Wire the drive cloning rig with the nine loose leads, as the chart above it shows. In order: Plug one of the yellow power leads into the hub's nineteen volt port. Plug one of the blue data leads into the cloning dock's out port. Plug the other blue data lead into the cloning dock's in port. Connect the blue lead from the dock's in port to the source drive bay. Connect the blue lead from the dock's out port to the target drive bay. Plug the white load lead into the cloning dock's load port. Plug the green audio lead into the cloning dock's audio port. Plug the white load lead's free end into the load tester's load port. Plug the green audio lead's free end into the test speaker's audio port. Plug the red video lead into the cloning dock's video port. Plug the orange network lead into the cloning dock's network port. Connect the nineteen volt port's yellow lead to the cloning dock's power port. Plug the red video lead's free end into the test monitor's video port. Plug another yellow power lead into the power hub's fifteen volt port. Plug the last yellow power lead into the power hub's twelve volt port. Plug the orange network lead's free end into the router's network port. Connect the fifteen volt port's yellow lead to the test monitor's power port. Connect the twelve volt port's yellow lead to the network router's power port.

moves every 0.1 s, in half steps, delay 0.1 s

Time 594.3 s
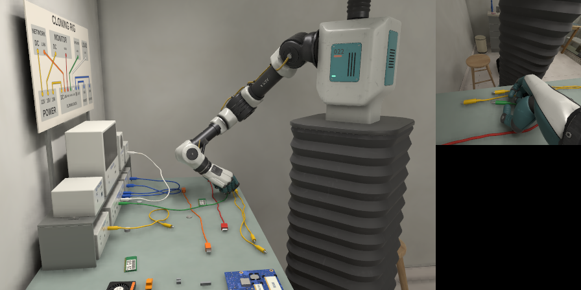C512 R510613571518586548594500466007t517531606i518563607m506543574r490541566l478539560e526534597

R508512512502482501500
R502512510500490500500
R491508505
R485502504
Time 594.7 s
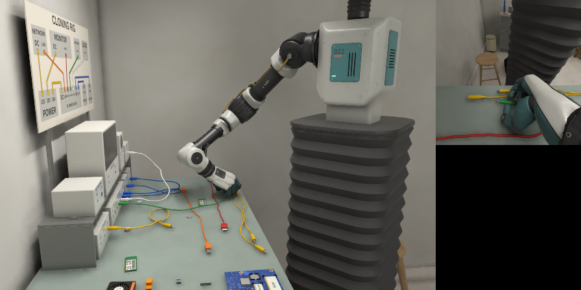C512 R511616574512586550597500476007t517531606i518563607m506543574r490541566l478539560e527536596

R487502501
R491506501
R496506498
hold
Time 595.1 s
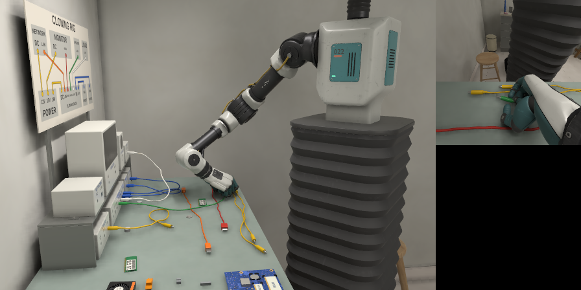C512 R509618574512586550597500476007t517531606i518563607m506543574r490541566l478539560e527537595

hold
Rt500505500i500495500
hold
R501498498
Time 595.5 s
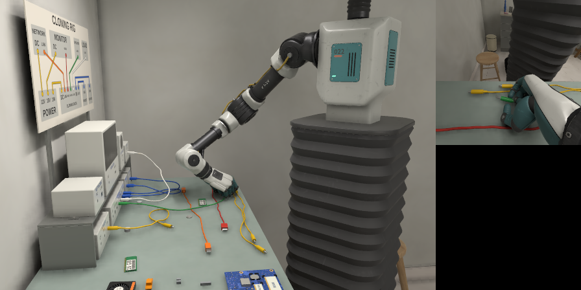C512 R509618574512586550597500476004t517533606i518561608m506543574r490541566l478539560e527537594

Rt500502500i500501500
hold
Rt500501500
Rt500499499i500497499l500500499
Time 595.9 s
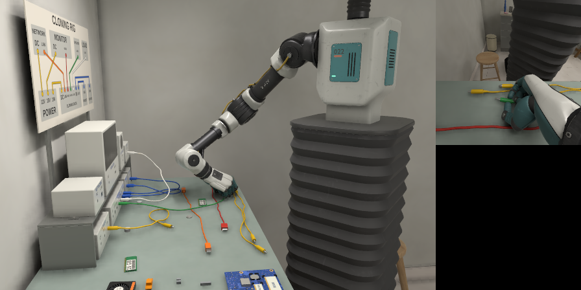C512 R509618574512586550597500476001t518536606i518561608m506543574r490541566l478539560e527537594

Rt500502498i501494498m500500497r500500497l500500498
Rl501500497
Rm500500497r500500497
Ri500497499m500500497r500500497l501501497
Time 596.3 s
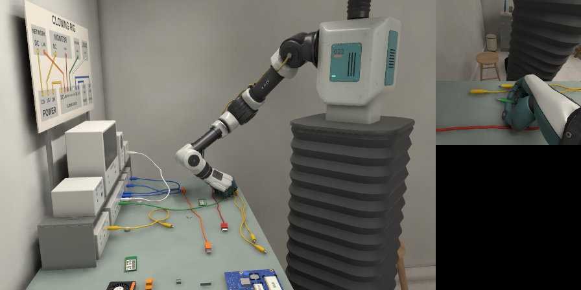C512 R509618575512586550597500476000t518536605i519557607m506543572r490540564l479539558e527537594

Rt500503499m500500497r500500497
Ri501496499m500500497r500500497l500500498
Rm500500497r500500497l500500498
R501494498t501504498i501495498m500500497l500500498
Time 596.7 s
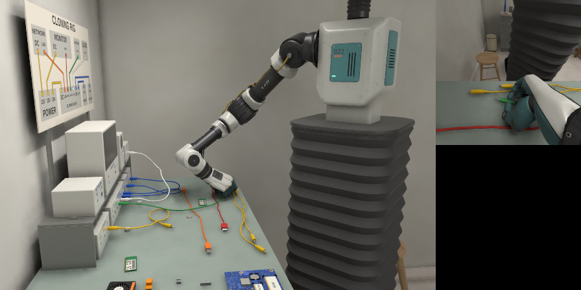C512 R509618574512586550597500476000t517536606i519556607m507543568r490540560l479540555e527537594

R501486498t501505498m500500497r500501497l500501498
R499478497m500500497l500501498
R496472498502498501500m500501498
R490470498502492501500m500501498r499501499l500501499
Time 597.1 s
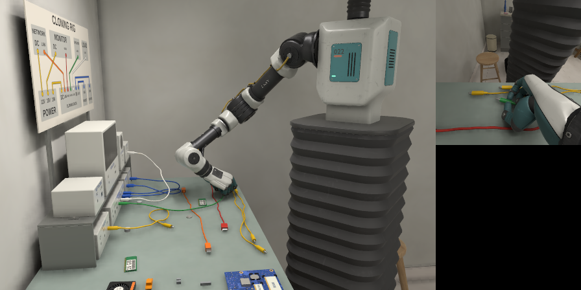C512 R508615574512586550597500476000t518536606i519556608m507544564r490541557l478541552e526536595

R481466494500486500500
R471464492501480498500
R471468492500480500500m500501500r500501499
R478476495500484500500
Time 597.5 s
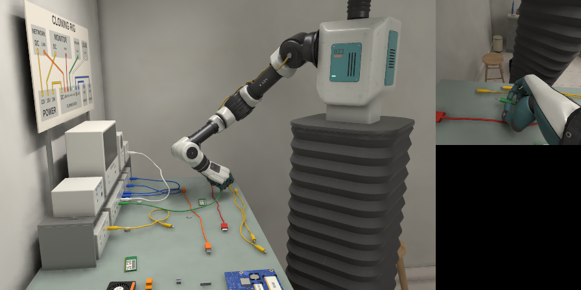C512 R504610574507586551599500486000t518536606i519556608m507545563r490542557l478542551e524533596

R488484497
hold
R501496498
hold
hold
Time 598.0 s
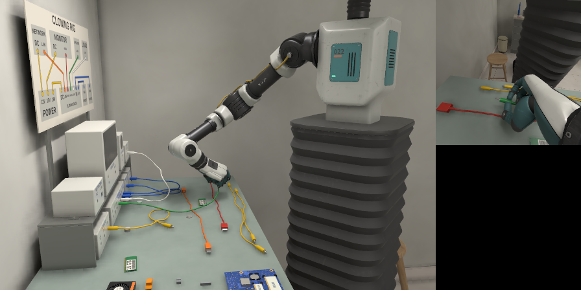C512 R502607573504586551600500491000t518536606i519556608m507545563r490543556l478542551e522532595

R500498500
R499498506 B501503501
R497498512 B502505503
R497496518502502501500 B503508504
R495496522 B503510505
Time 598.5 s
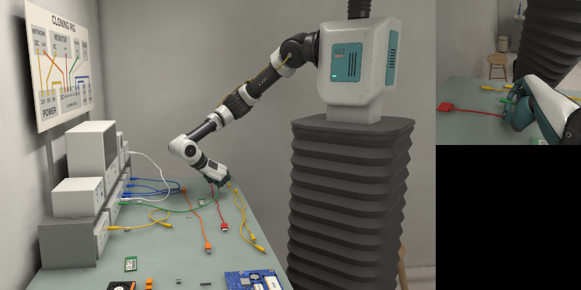C512 R502608574504586551600500492000t518536606i519556608m507545563r490543556l478542551e522532594

R494496530500504500500 B504512506
R492496534 B505512507
R491496537500504500500 B505514507
R490498539 B505515508
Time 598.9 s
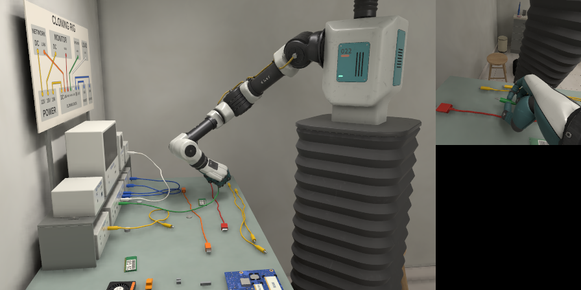C512 R502607573504586551600500491000t518536606i519556608m507545563r490543556l478542551e523528591

R490496539500504500500 B505515508
R491496537 B505514508
R489496536500504500500 B505514507
R491498535 B505513507
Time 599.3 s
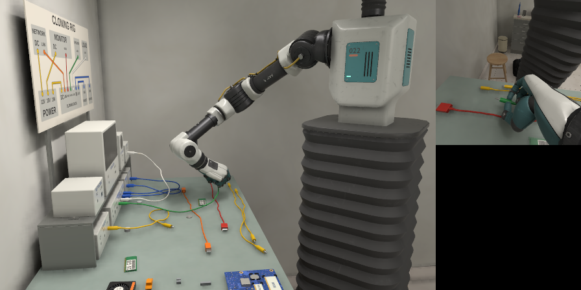C512 R502607573504586551600500492000t518536606i519556608m507545563r490543556l478542551e523524586

R493496532 B504512506
R495496526502502501500 B504510505
R496496520 B503508504
R496498514500502500500 B502506503
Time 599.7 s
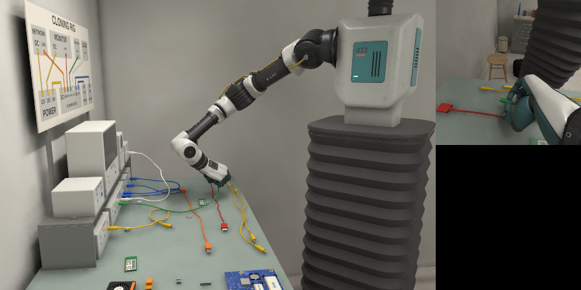C512 R502607573504585552600500491000t518536606i519556608m507545563r490543556l478542551e524521582

hold
R500496504
hold
hold
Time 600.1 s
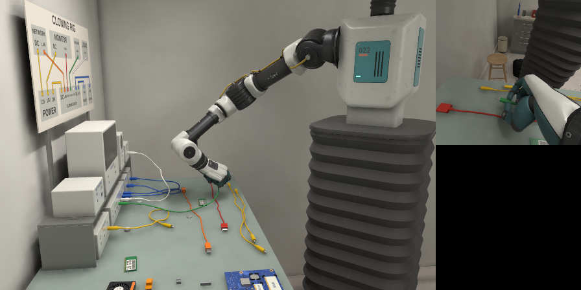C512 R502608574504586551600500491000t518536606i519556608m507545563r490543556l478542551e525521580

hold
hold
R489492495500492500500
R473488493500480500500
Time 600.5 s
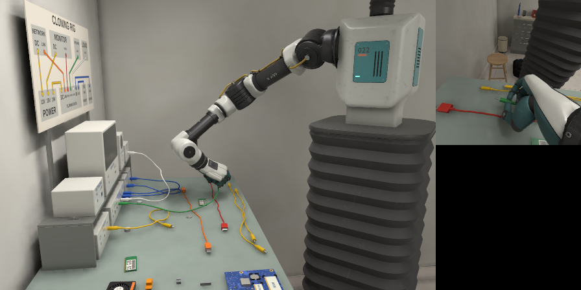C512 R502607574504586551600500492000t518536606i519556608m507545563r490543556l478542551e524520580

R455482489500468500500
R441478486500458500500
R430476485502452501500
R426474484502448501500
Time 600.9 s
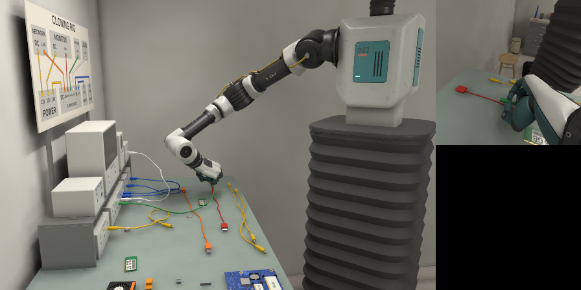C512 R492605572493586551599500514000t518536606i519556608m507545563r490543556l478542551e522521577

R424474485502446501500t500506497i501494497
R424472485500446500500t500507496i501493496
R424472485500446500500t501509496i502492496
R424472485500446500500t501510495i502491495
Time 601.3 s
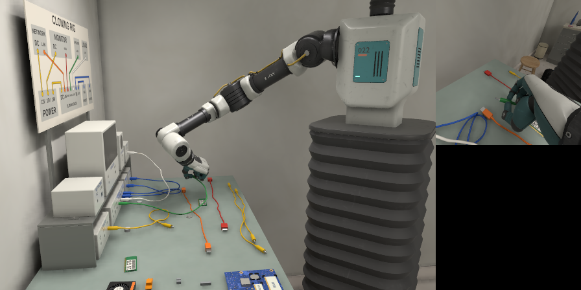C512 R476600569476586545588500548000t518536606i519556608m507545563r490543556l478542551e520522573

R424474485501446503500t501511494i502490494
R423474487501446503500
R424474485499446502500i501489493
R423472487500446500500t501509495i500490494
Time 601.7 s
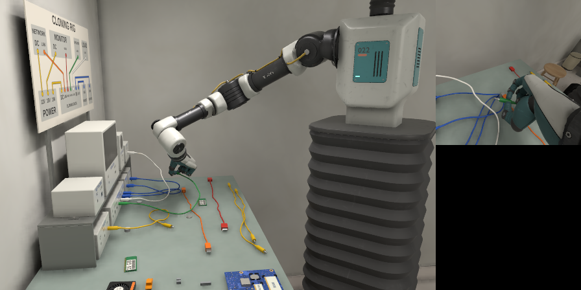C512 R460596566461586533565500576000t518537606i521556608m507545563r490543556l478542551e517520572

R423472487500446500500t501510495i499489494
R425474487500448500500t501511494i499489493
R435474489500454500500
R445476492500460500500
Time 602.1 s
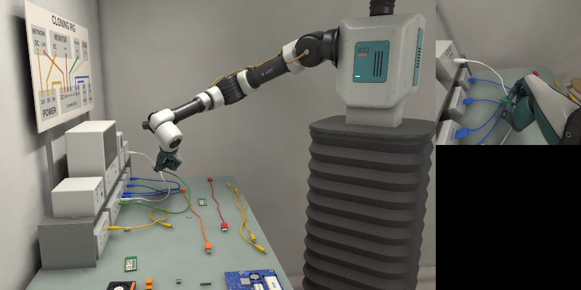C512 R445591563452586517534500594000t518537606i519556608m507545563r490543556l478542551e515516572

R456476496500466500500
R461476499498470499500t501508496i501492495l500500499
R463476499499474497500t501505498i501495497
R463476499499474497500
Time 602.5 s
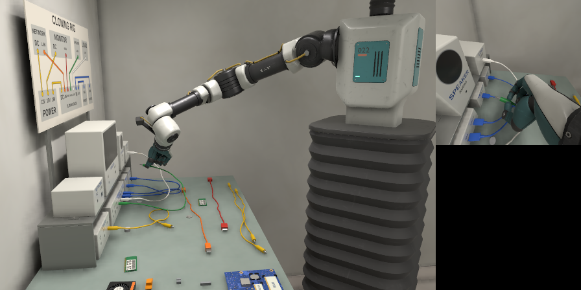C512 R435587562450587506512500599000t518537606i519556608m507545563r490543556l478542551e513510574

R465476500500474496500
R465474500502474496500
R470476500501478498500
R476480501501480498500
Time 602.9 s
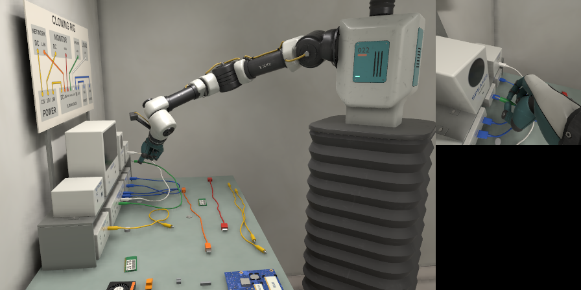C512 R428583562452588498495500600000t518537606i519556608m507545563r490543556l478542550e512504574

R485486500
hold
hold
hold
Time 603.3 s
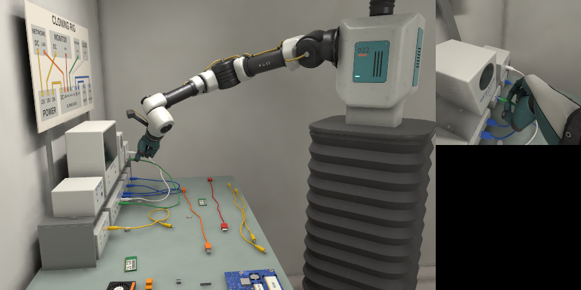C512 R425582562453588495488500599000t518537606i519556608m507545563r490543556l478542550e511502574

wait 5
R504494500
hold
R504494500500498500500
hold
hold
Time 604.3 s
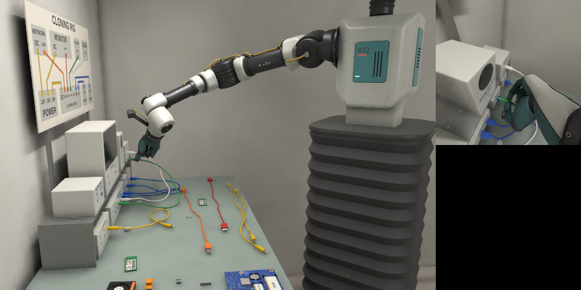C512 R425582562453588495488500599000t518537606i519556608m507545563r490543556l478542550e511501575

hold
R501496498
R496498498
R494500498499500497500
R494500498
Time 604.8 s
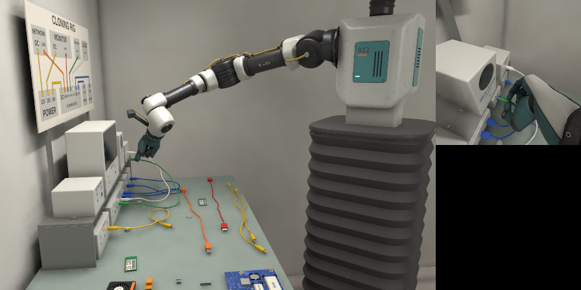C512 R425582562453588494488500599000t518537606i519556608m507545563r490543556l478542550e511501574

R494498498
R494498498
R493498497
R493498497501500498500
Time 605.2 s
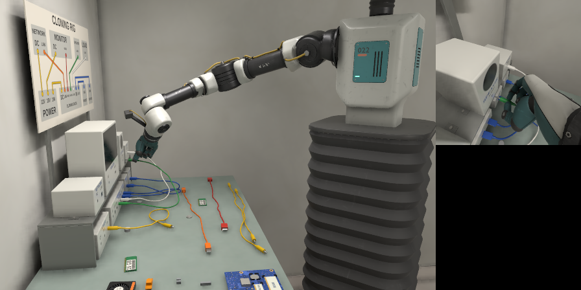C512 R423582562454589494488501599000t518537606i519556608m507545563r490543556l478542550e511504574

R492496499
R493494497
R494496498
hold
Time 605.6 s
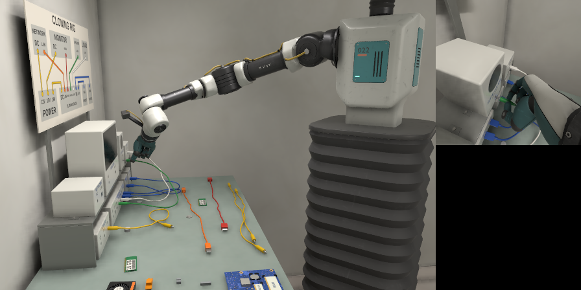C512 R421583561455589494488500599000t518537606i519556608m507545563r490543556l478542550e511507572

hold
hold
R501494498499500506500
R501492498500500511500i501494496
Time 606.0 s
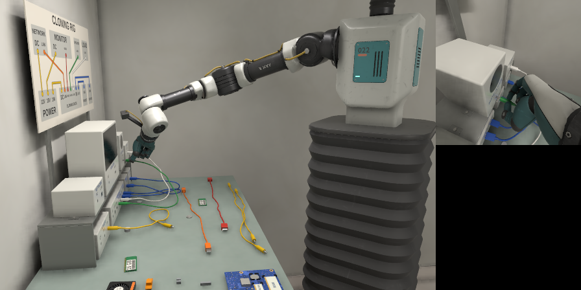C512 R421583561455589494488500599000t518537606i519556608m507545563r490543556l478542550e511508572

R499492497499500513500t500506497i501493496
R499492497499500513500t501508496i502492495
R499492497499500513500t501509496i502491495
R499492497499500513500t502510495i502490494
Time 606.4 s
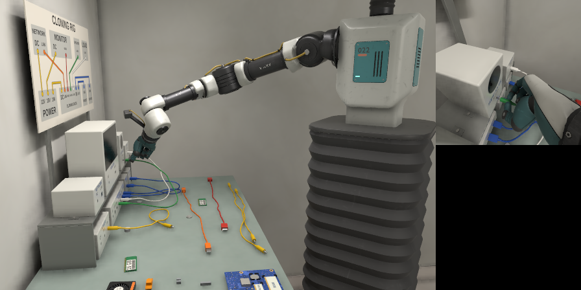C512 R421582561449586493488500599000t518537606i519556608m507545563r490543556l478542550e512506573

R499492497t502511494i501489493
hold
hold
hold
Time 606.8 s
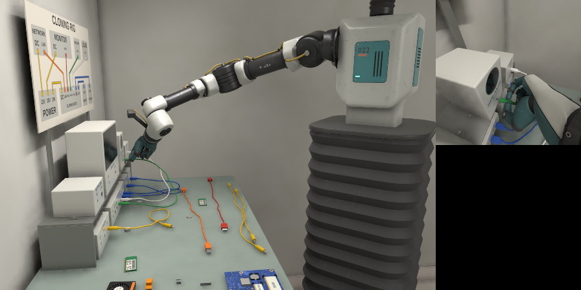C512 R420581561444583493488500599000t517537606i522556608m507545563r490543556l478542550e512505574

hold
Rt502512493i499488492
R498496495500502500500t503519488i501482487m500499501r500500501l501500501
R496496494500508500500t504524482i502477481
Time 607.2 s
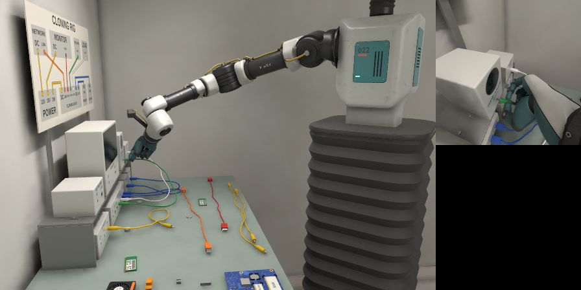C512 R420581561444583493488500599000t517537606i522556608m507545563r490543556l478542550e512505574

R495496491502510501500t505525482
R495496491502510501500m500500499r500501499
R494496493500508500500
R493496495
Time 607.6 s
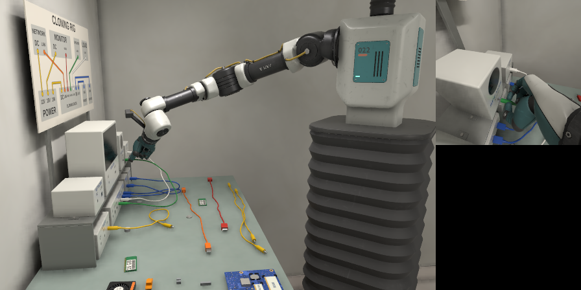C512 R420581561444583497494500600000t516537607i519556608m507544564r490543557l478542551e512509572

R493496497
R491496496
R489494495
R489496495
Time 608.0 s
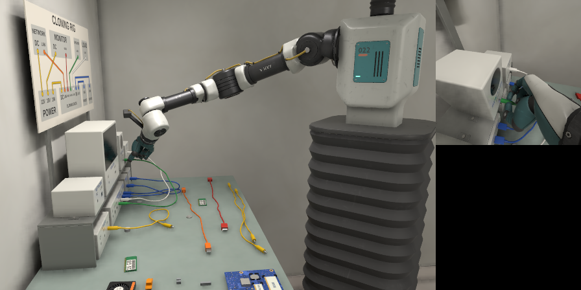C512 R419581561444583497496500600000t516537606i519556608m507545563r490543556l478542551e512511570

R487496494
R485496494
hold
R489494495
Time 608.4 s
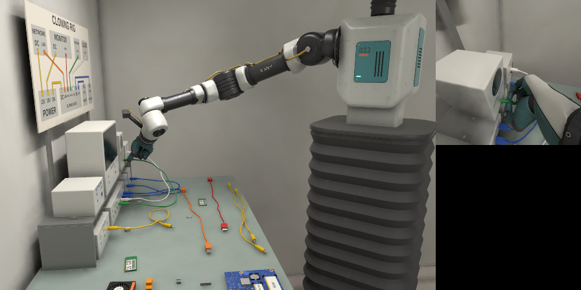C512 R418581561444583498496500600000t515538606i519557609m507545563r490543556l478542551e512512569

hold
hold
hold
R500494496
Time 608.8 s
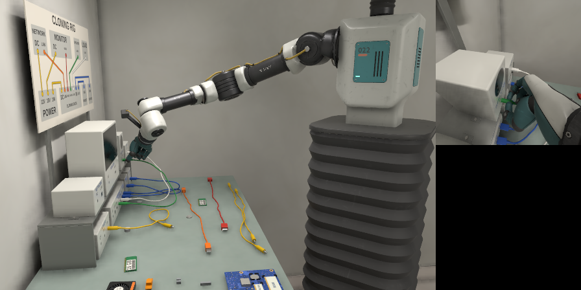C512 R417582560444583497496500600000t516538606i519557609m507545563r490543556l478542551e511512569

R503494497t506519488i504480485
Rt502507497i501492496
Rt500499500i500501500
Rt500497500i500503500
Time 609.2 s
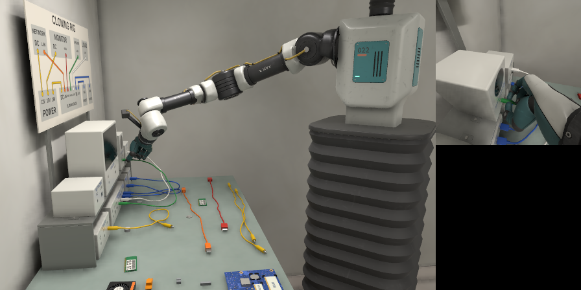C512 R417581560444583497496500600000t515537606i518556609m507545563r490543556l478542551e511512570

Rt500494500i500506500
R503496497t501490501i499510499m500499505r500498503l500499502
Rt501494501i499507499m500498507r500499503l500498505
Rt501497500i499503499m500498507r500498506l500499504
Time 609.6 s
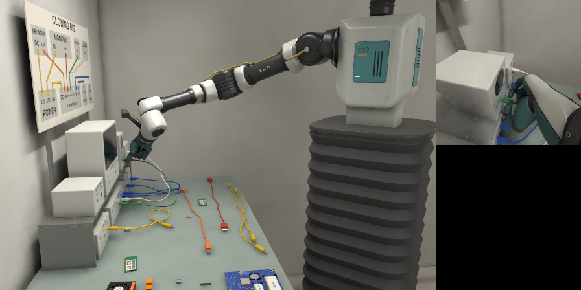C512 R417581560444583497496500600009t516530606i518565609m507544565r490542558l478541552e511512570

Rt501500500m500500506r500499503
Ri500499500m500501504l500500502
Rm500501503r500500502
hold
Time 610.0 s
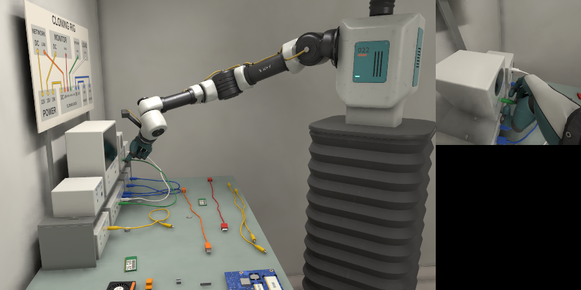C512 R417581560444583497496500600011t517529607i517566608m507543573r490541562l478540557e511511570

Rr500500502l501500502
Rr500500502
R507490499500504500500r500500502
R518482499500508500500l500499501
R529478499501514498500r500499501
R538482499501522498500
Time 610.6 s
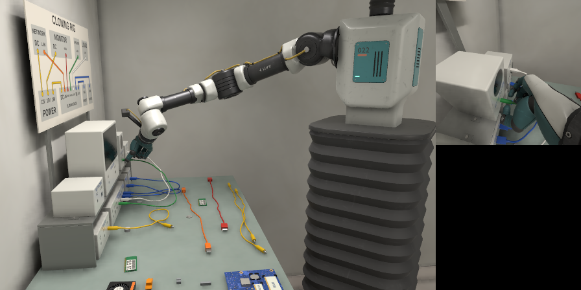C512 R418580560444583499498500600010t517529607i517566608m507543574r490541565l479540559e511510570

R547492496501532498500
R560500493500542496500
R574506495499550493500
R591508500499556493500
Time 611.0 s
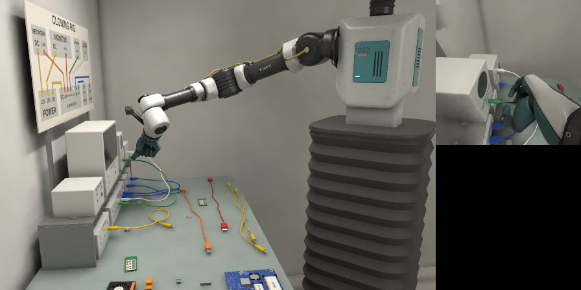C512 R427579560446584510518500598010t517529607i518565608m507543574r490540566l478539559e511511570

R608514512498554495500t500495500i500504500
R616516528499546497500
R617520546501542498500
R612528563501544498500
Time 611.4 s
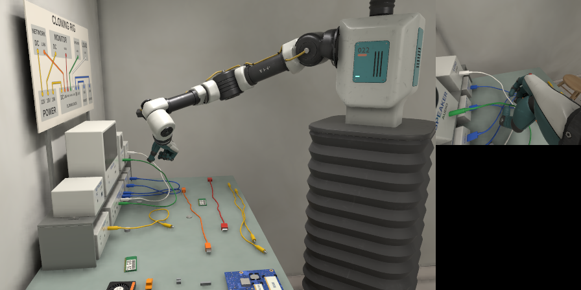C512 R446582563455585526550500587015t517525607i517568608m507543574r490540566l478539559e513511572

R598536575499552497500
R584542584499560497500
R576546587498564499500
R572548590500564500500
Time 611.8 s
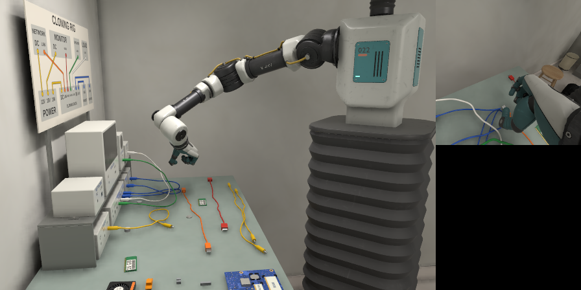C512 R466589577466586539575500566017t517524607i517569608m507543574r490540566l478539559e514504577

R571548589500562500500
R570552586501564498500
R565554578500558500500
R556556561500550500500
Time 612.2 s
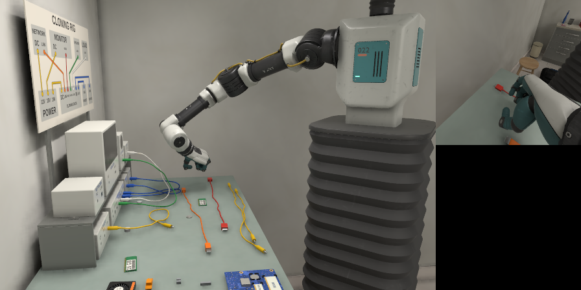C512 R480599595486586550596500528017t517524607i517569608m507543574r490540566l478539559e518510580

R544552545500538500500
R532542527500526500500
R520526513500514500500
hold
